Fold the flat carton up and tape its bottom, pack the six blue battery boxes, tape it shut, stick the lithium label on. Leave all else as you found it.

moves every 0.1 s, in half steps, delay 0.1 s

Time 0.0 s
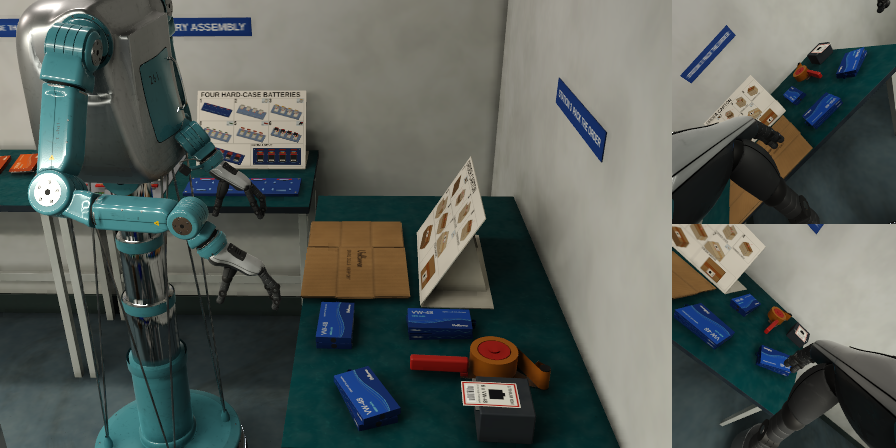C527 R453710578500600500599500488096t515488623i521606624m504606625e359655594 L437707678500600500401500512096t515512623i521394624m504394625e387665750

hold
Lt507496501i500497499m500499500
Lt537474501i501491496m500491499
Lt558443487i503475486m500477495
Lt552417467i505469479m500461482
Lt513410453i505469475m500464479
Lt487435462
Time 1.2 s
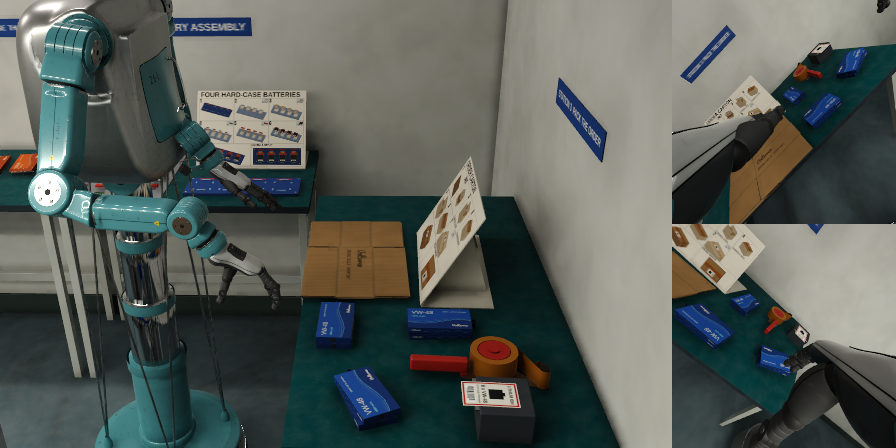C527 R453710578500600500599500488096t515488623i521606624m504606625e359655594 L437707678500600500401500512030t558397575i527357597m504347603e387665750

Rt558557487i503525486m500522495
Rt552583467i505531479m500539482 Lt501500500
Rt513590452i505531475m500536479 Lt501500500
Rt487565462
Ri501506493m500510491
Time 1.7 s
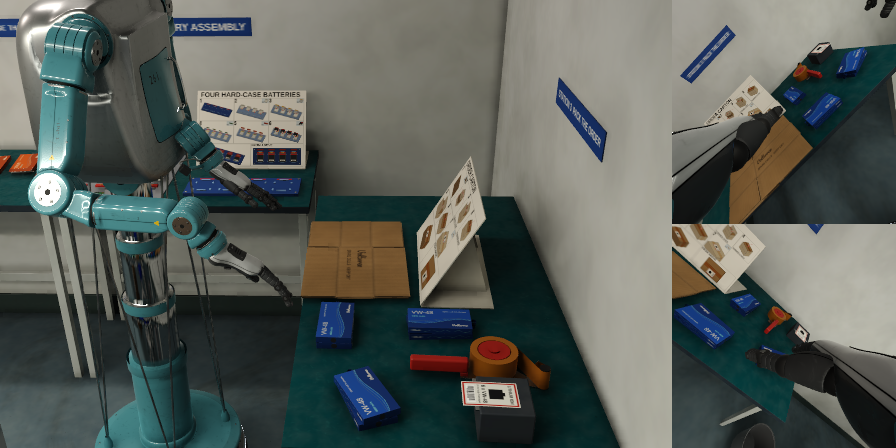C527 R453710578500600500599500488048t576580589i526640601m504647608e359655594 L437707678500600500401500512030t557397575i527357597m504347603e387665750

Rt487513492i500501498 Lt499500500
Rt492506497
hold
L504504501499500502500
L511510506499498504500e518498509
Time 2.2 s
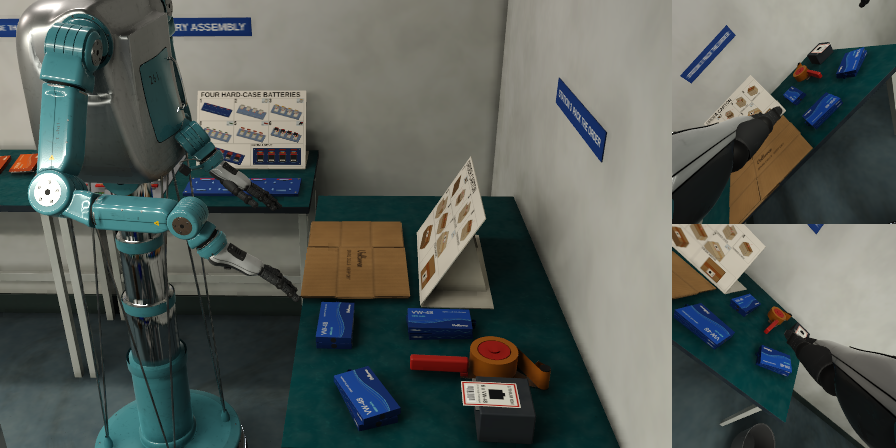C527 R453710578500600500599500488030t557604574i527643597m504653603e359655594 L437707678500600500401500512030t556396574i527357597m504347603e388665750

Rt501500500 L518516513497498507500e532496517
L527518519496496511500e543494523
L537520527494492515500e552490526
Rt499500500 L545522534495490518500e561484532
L555520542495486519500e569478537
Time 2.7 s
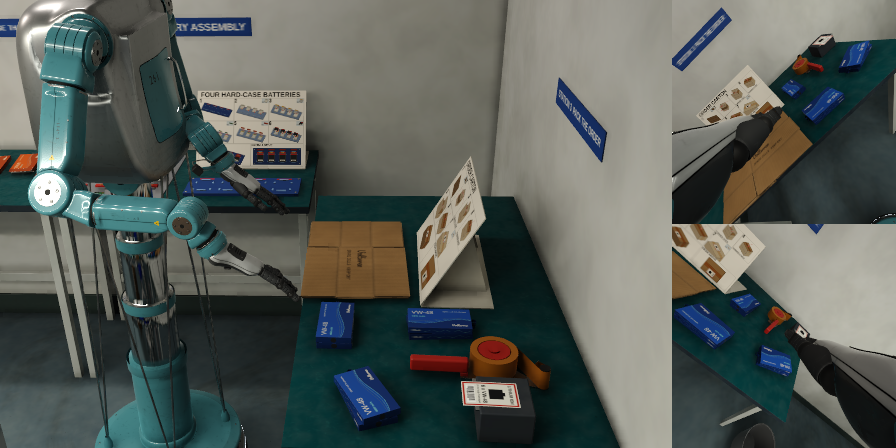C527 R453710578500600500599500488030t558603574i527643597m504653603e359655594 L444712683490599496401491508030t556396574i527357597m504347603e399663756

Rt498501500 L564512550491480522500e576470542
Rt499501500 L574502558491474524500e580462548
Rt498501500 L584488566489468524500e581452550
L589472570486464525500e579444551
Rt501500500 L594456574484458526500e576434553
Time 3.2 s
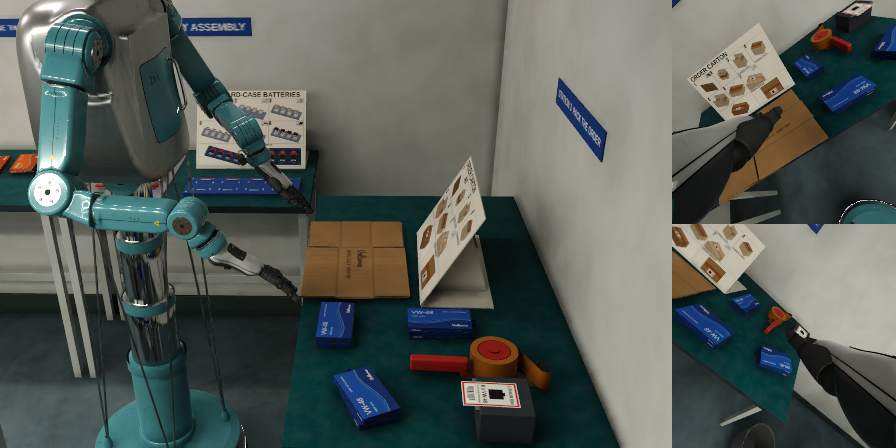C527 R453710578500600500599500488029t556604574i527643597m504653603e359655594 L462712697472595484405470487030t556396574i527357597m504347602e420652768

Rt500499500 L596438573482452525500e572426553
Rt500499500 L597420571478450524500e563420554
Rt497501500 L595402566473448522500e552418554
Rt493503500 L590386562469446520500e542416552
Rt498501500 L585376558468446518500e534414551
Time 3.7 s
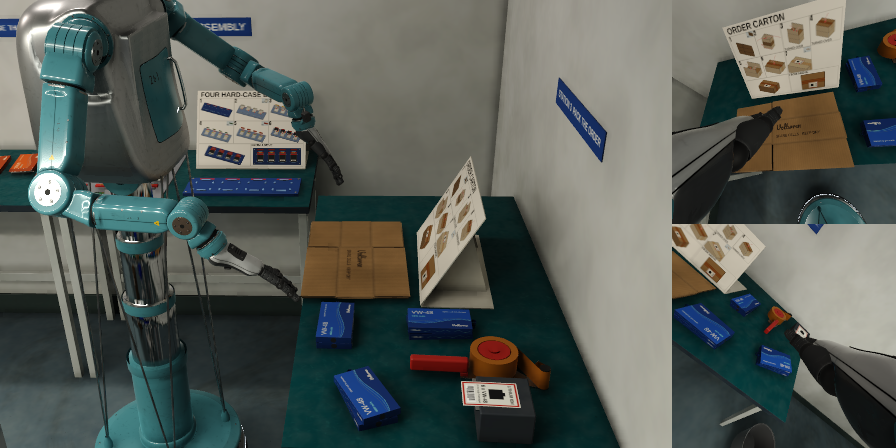C527 R453710578500600500599500488030t556603574i527643597m504653603e359655594 L487692714468581451427446458030t556396574i527357597m504347602e436631782

Rt499500500 L578370553466450517500e525416548
Rt503499500 L568366547463454514500e513426544
L558366544463458512500e507434539
L547374539466464511500e502440533
L538388534467470507500e497448531
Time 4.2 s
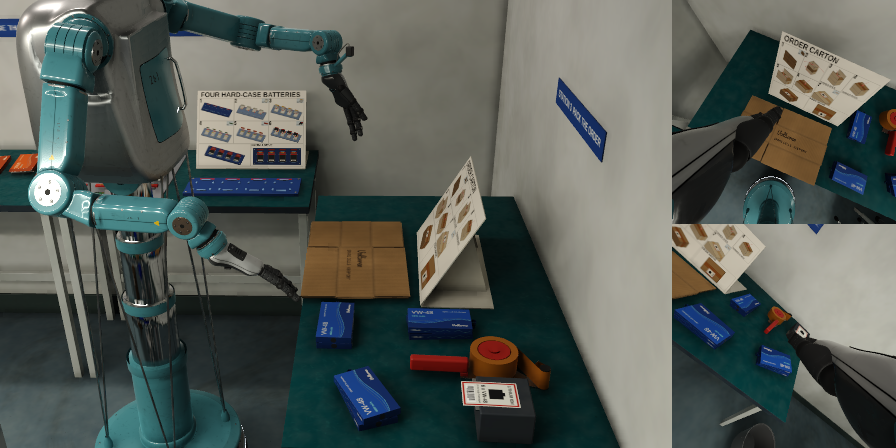C527 R453710578500600500599500488029t555604574i527643597m504653603e359655594 L505659725485559421453425453030t556396574i527357597m504347602e439615792

L530402528473476505500e494456526
L520422525477480504500e495470519
L513444518483486504500e495480513
L507468509490494503500e498488506
hold
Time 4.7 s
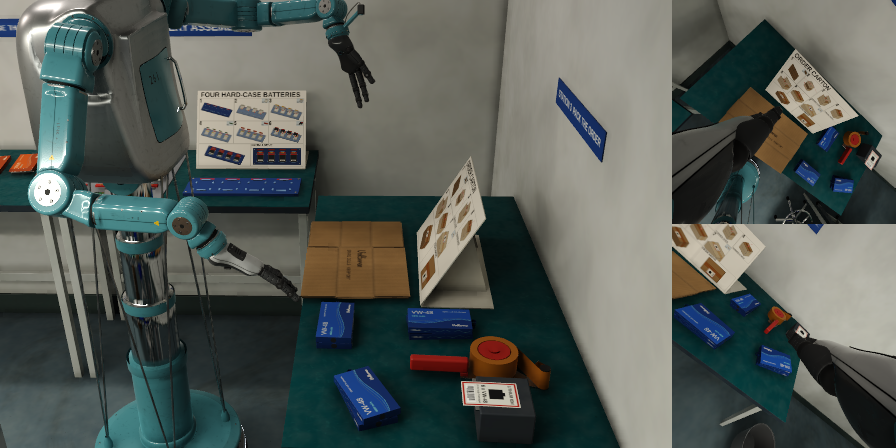C527 R453710578500600500599500488029t556604574i527643597m504653603e359655594 L513634732501538408467413464030t556396574i527357597m504347602e438604798

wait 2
L500500500
hold
R505498504503500499500
R517494517509502499500e512500496
R532488534520506499500e524498492
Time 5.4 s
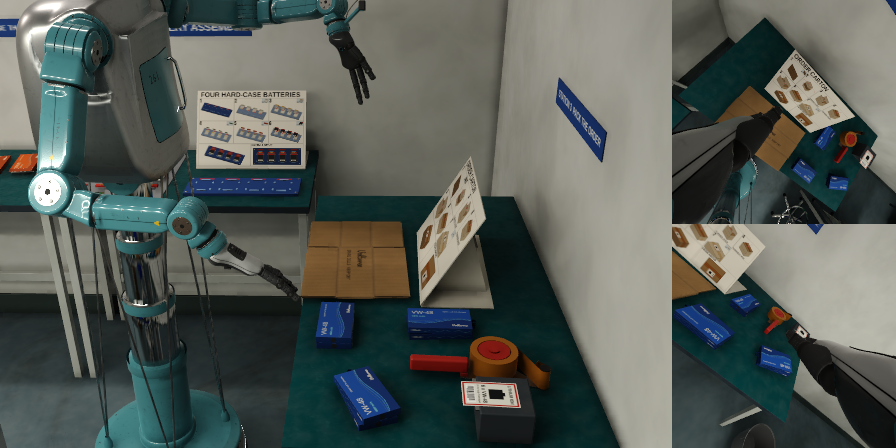C527 R454710579500600501599500488029t556604574i527643597m504653603e360655594 L513633732501537407467412464030t556396574i527357597m504347602e438604798

R547478550530508499500e538496489
R561468566539510498500e550494487
R571458578548512499500e560488484
R575446584554514504500e570482479
R575432589558514509500e575474477
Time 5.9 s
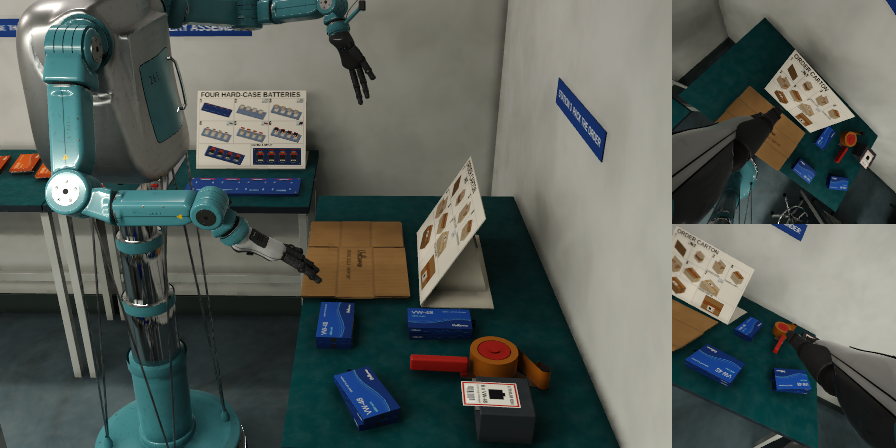C527 R466703594502596529598504481029t556604574i527643597m504653603e370653591 L513633732501538407467412464030t556396574i527357597m504347602e438604798

R571422589560516516500e579468477
R565412582560518523500e580458475
R560404574560520529500e578450474
R552398560557520535500e576442475
R544398547553522540500e569438475
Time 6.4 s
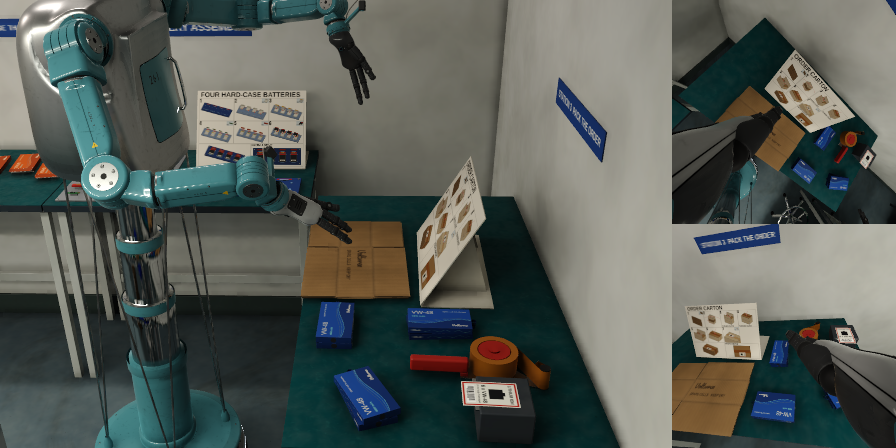C527 R486678620496563577589537475029t556604574i527643597m504653603e395641584 L513633732501538407467412464030t556396574i527357597m504347602e438604798

R538398534548524544500e561434476
R533400521543526544500e553430478
R528402511539526545500e544430480
R523408500535526543500e537434482
R520416493529524541500e528438483
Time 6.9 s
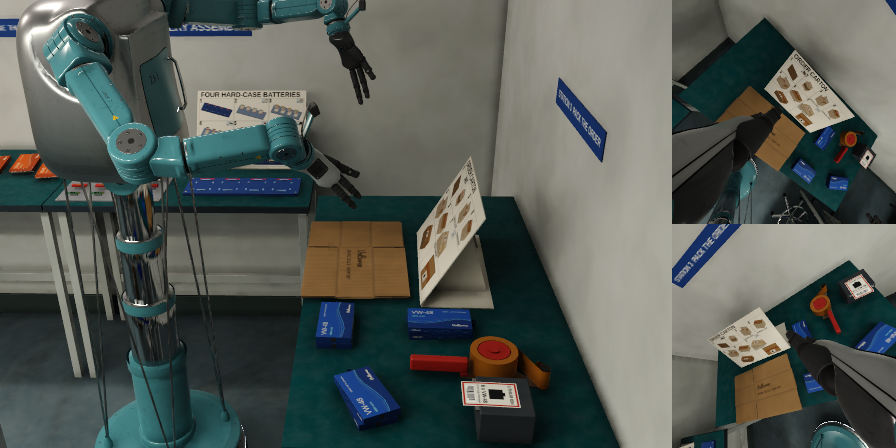C527 R494653627497529596564574480029t556604574i527643597m504653603e406626579 L513633732501537407467412464030t556396574i527357597m504347602e438604798

R517424489525522535500e522446487
R513434488521520529500e515452489
R509448488519516524500e511458489
R506462489513510518500
R505476493507506511500
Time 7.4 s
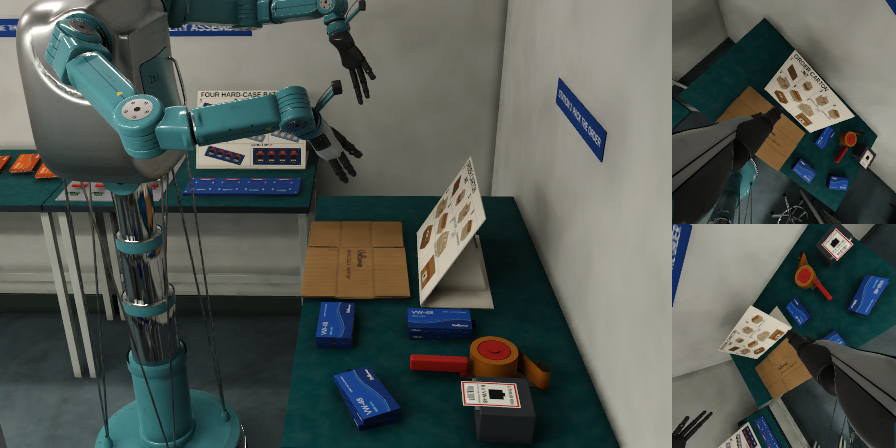C527 R499633625512507599533594490029t556604574i527643597m504653603e412611575 L513633732501538407467412464030t556396574i527357597m504347602e438604798

hold
R500496500502502501500
hold
R500500500500500500500
hold
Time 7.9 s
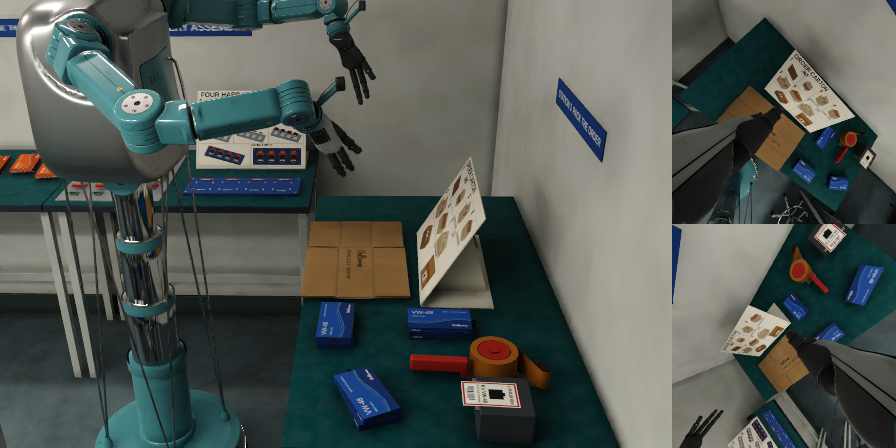C527 R499630624514505599530595491029t556604574i527643597m504653603e412611575 L513633732501538407467412464030t556396574i527357597m504347602e438604798

B500502501
B501511504
B501526509
B501541513
L503504516498498499500 B502551516
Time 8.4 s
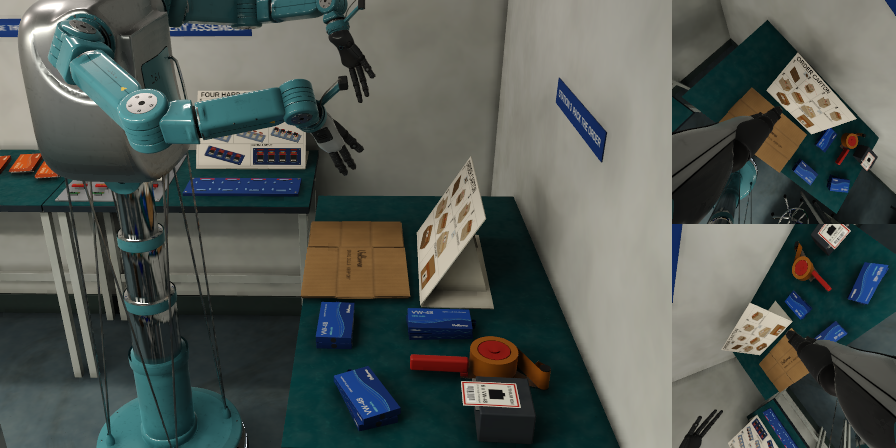C527 R501631629512505599530595492029t556604574i527643597m504653603e414611581 L513633737502538408468413463030t556396574i527357597m504347602e438604804

B502554517
B502549516
B501538513
B501523508
hold
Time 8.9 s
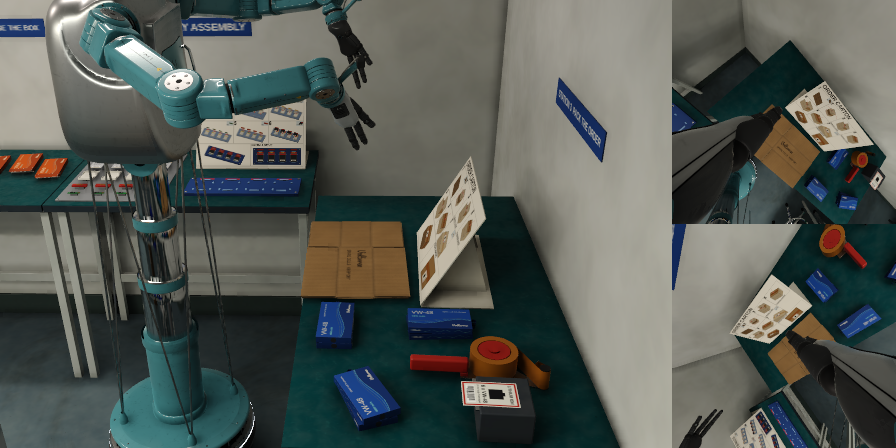C527 R509630668506505600530595493029t556604574i527643597m504653603e425611612 L514634776509537407470412462030t556396574i527357597m504347602e434604837

hold
R500502489
hold
hold
hold
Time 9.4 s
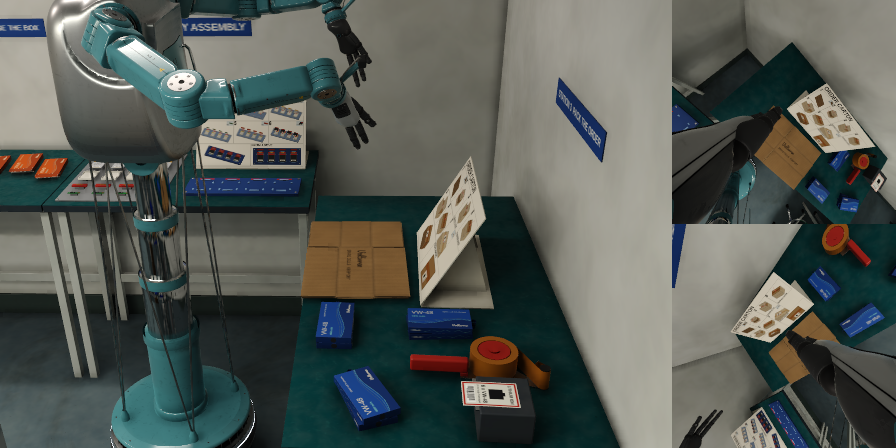C527 R509630666506505600531595493029t556604574i527643597m504653603e425611612 L514633775509537408470413462030t556396574i527357597m504347602e434604836

L500500500
hold
hold
hold
hold
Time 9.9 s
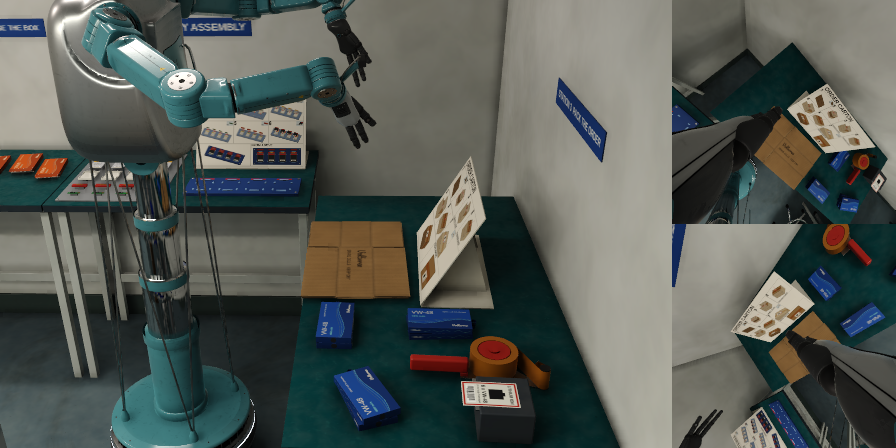C527 R509630667506505600531595493029t556604574i527643597m504653603e425611612 L514633776509537408470413462030t556396574i527357597m504347602e434604836

R500502500 L500502500
R501508498e499512502 L501508498e501512498
R500514500e500524504 L501514498e501524498
R499522502e500532504 L500522500e501532498
R500528500e501536503 L501526503e501536498
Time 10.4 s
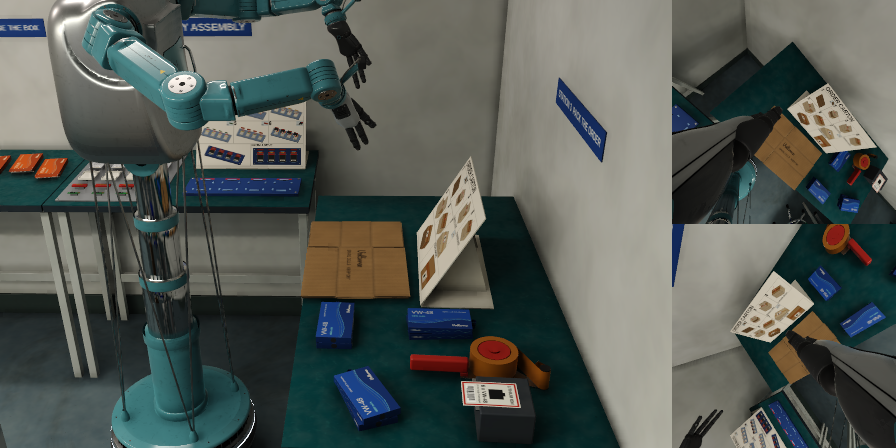C527 R509632667506505600531595493029t556604574i527643597m504653603e425615612 L514636776509537408470413462030t556396574i527357597m504347602e434608836

R500534500e501542503 L500534500e501544498
R500540500e501548503 L500540500e501550498
R500546500e501552503 L500546500e501554498
R500552500e500556504 L500552500e501556498
R502554501e500556504 L501554498e501556498
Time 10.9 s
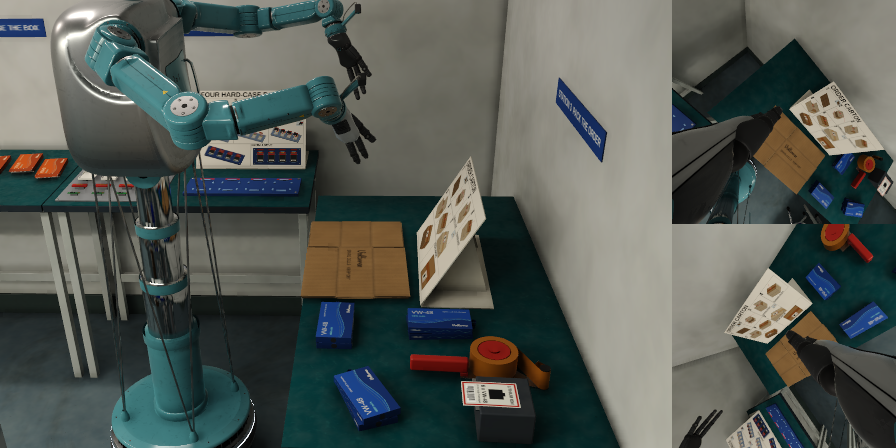C527 R509643667506505600530595493029t556604574i527643597m504653603e425628613 L514646776509537408470413462030t556396574i527357597m504347602e434621835

R500550500e501552503 L501550498e501554498
R500544500e500548500 L500544500e501550498
R500542500e500546500 L500540500e500546500
R500542500e502546501 L500542500e502546501
R500540500e503546499 L500540500e502546501
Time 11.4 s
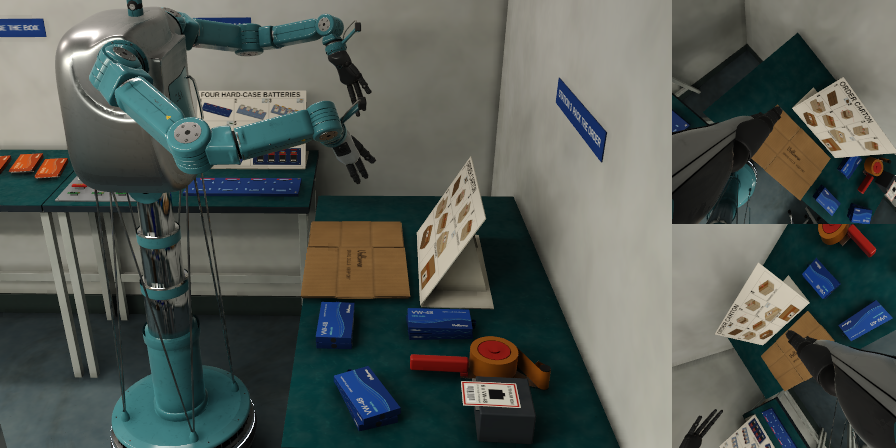C527 R509656667506505600530595493029t556604574i527643597m504653603e426641614 L514659776509537408470413462030t556396574i527357597m504347602e435635835

R500542500e503548499 L500542500e502546501
R500544500e500548500 L500544500e502548501
R500542500e502546501 L500544500e502546501
R500540500e503544499 L500540500e502544501
R500540500e503544499 L500540500e502544501
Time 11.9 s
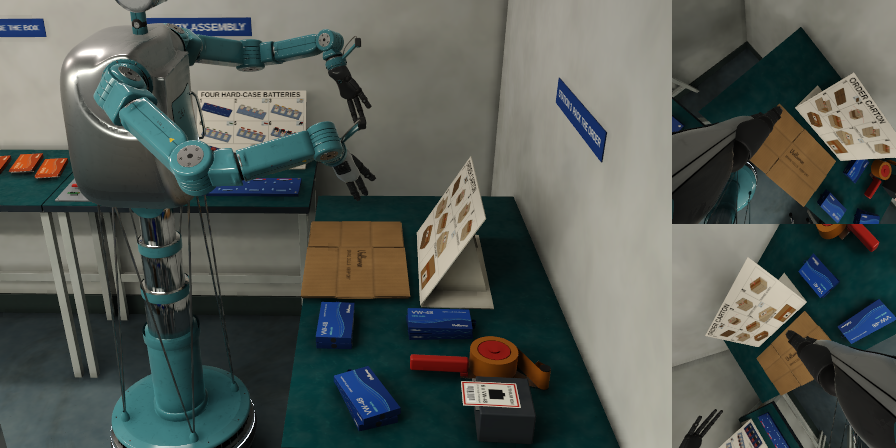C527 R509667667506505600531595493029t556604574i527643597m504653603e426653613 L514670776509537408470413462030t556396574i527357597m504347602e435647835

R501540498e501544498 L500540500e502544501
R500540500e503544499 L500540500e502544501
R500538500e503542497 L500538500e504542501
R500538500e503544497 L500538500e504544501
R500544500e503546499 L500542500e504546501
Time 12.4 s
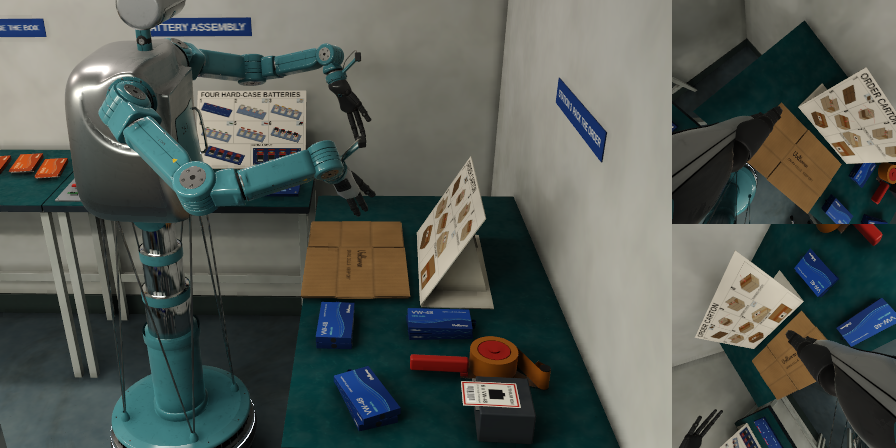C527 R509677667506505600530595493029t556604574i527643597m504653603e426665613 L514680776509537408470413462030t556396574i527357597m504347602e436658836

R500542500e503544499 L500542500e504544501
R500538500e503542497 L502540501e504542501
R500540500e503544497 L500540500e504544501
R500542500e503546497 L500540500e503546503
R500540500e503546497 L500540500e503546503
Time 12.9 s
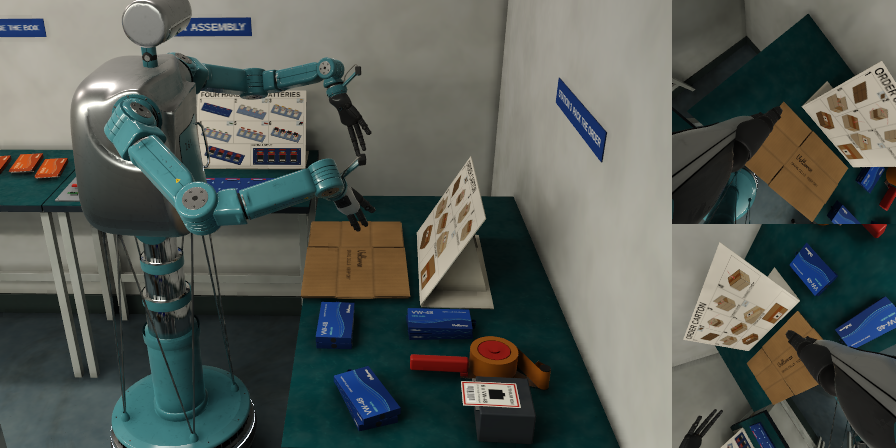C527 R509688667506505600530595493029t556604574i527643597m504653603e426676612 L514691776509537408470413462030t556396574i527357597m504347602e436670836

R500540500e503546497 L500540500e503544503
R500540500e503544497 L500540500499500502500e503544503
R500542500e503544497 L500542500e504546501
R500540500e503544497 L500542500e503544503
R500538500e504544495 L500540500e503542503
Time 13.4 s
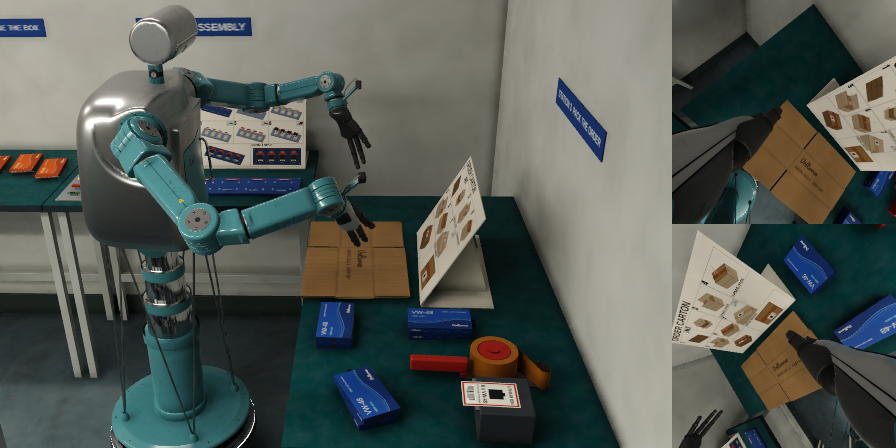C527 R509699667506505600530595493029t556604574i527643597m504653603e427688611 L514702776509537408471412462030t556396574i527357597m504347602e437682837

R500536500e504542495 L500536500e505542504
R500540500e504544495 L500538500e505544504
R500542500e504546495 L500540500e505546504
R500544500e504548495 L500544500e505548504
R500544500e504548495 L500544500e505548504
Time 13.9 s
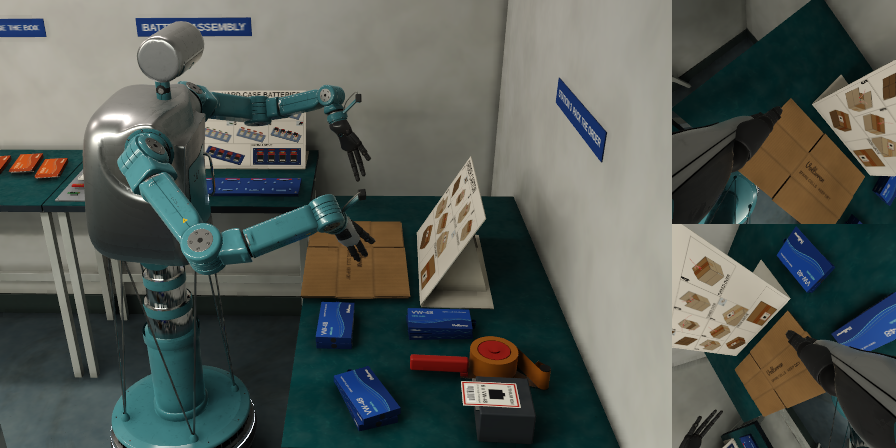C527 R509709667506505600530595493029t556604574i527643597m504653603e427700610 L514712776509537408471412462030t556396574i527357597m504347602e438694838

R500542500e504548495 L500542500e505548504
R500542500e504548495 L500542500e505548504
R500542500e504548495 L500542500e505548504
R500540500e504548495 L500542500e504548506
R500540500e504548495 L500540500e504548506
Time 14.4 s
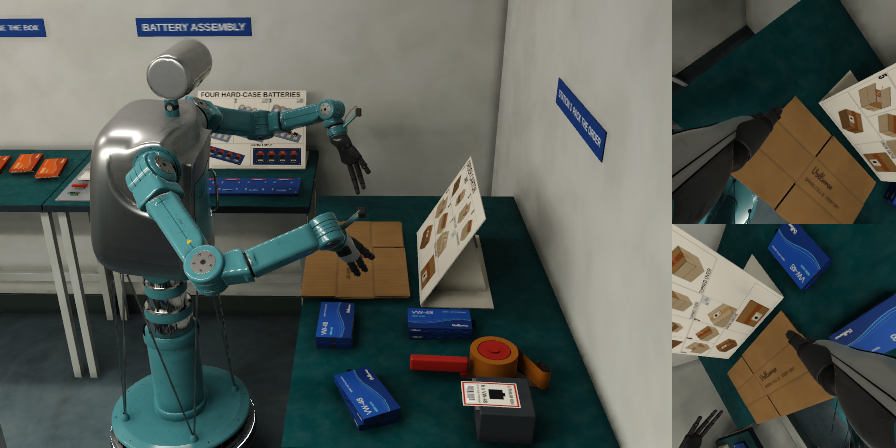C527 R509721667506505600530595493029t556604574i527643597m504653603e428713608 L514724776509537408471412462030t556396574i527357597m504347602e439707839

R500536500e505546493 L500536500e505546504
R500530500e505542493 L500530500e507544505
R498524499e505534493 L500522500501500498500e505536504
R498516499e503524497 L500516500e503526503
R500508500e502514501 L498510499e500516500
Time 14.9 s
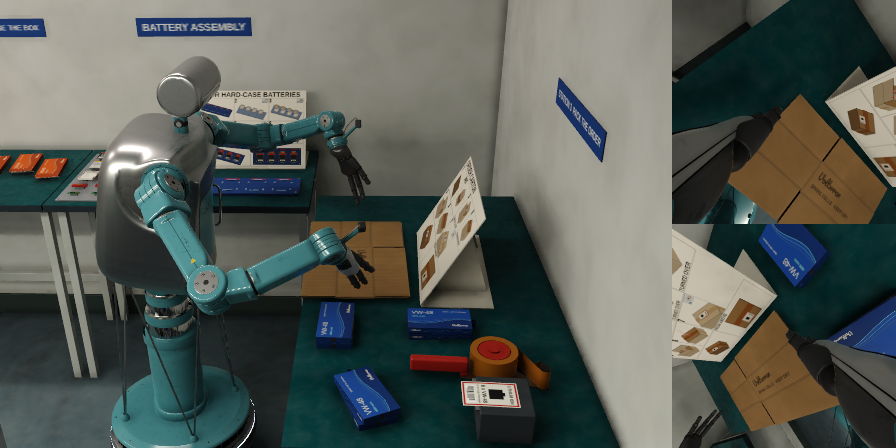C527 R509729667506505600530595493029t556604574i527643597m504653603e429723607 L515732776509538408470413462030t556396574i527357597m504347602e440717840

Re501508503
L500502500
R498502499
hold
R500502500
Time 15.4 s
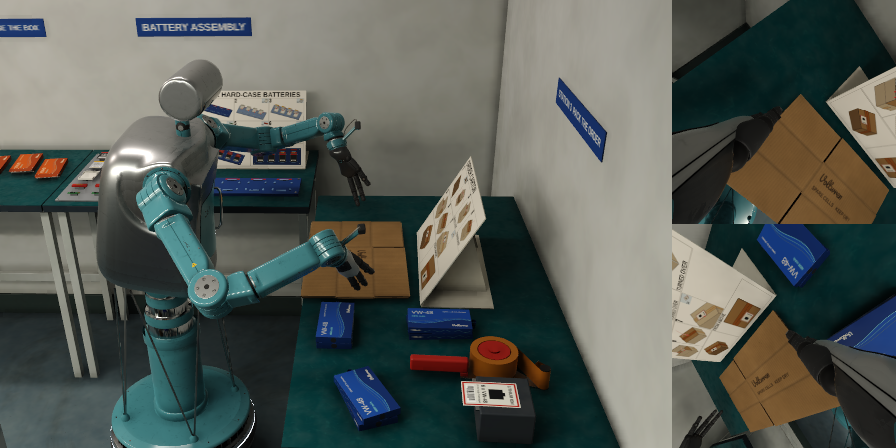C527 R509729667506505600531595493029t556604574i527643597m504653603e429724607 L514732776509537408470413462030t556396574i527357597m504347602e440718840

hold
R498526506 L495526496
R492562514 L488564491
R492568516 L488570491500502500500
R496544509 L493544495
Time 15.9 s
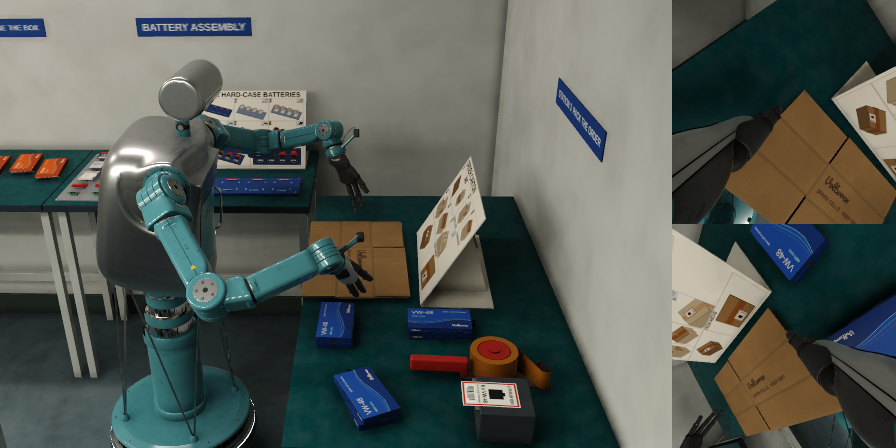C527 R508739669506505600531595493029t556604574i527643597m504653603e427728608 L513742775508538408470413462030t556396574i527357597m504347602e437721841

R499522504 L499522497
R500516504 L499518497
R501512509 L500514496
R499508513m500501499 L500510494m500499499
R500506517 L502510490
